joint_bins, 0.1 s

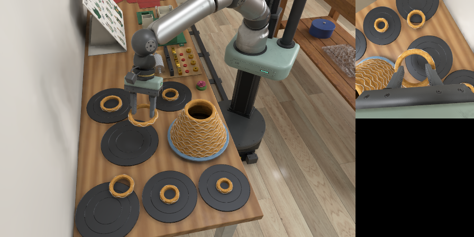R joints 3 50 -24 56 33 62 137, 763 -140 975, 34 9 -94, 26 -97 0, 50. Torso joints 460. Camera 1236 255 1621, -58 -33 -75, -49 87 0

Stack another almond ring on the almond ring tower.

120 118 127 142 125 124 128 123 128
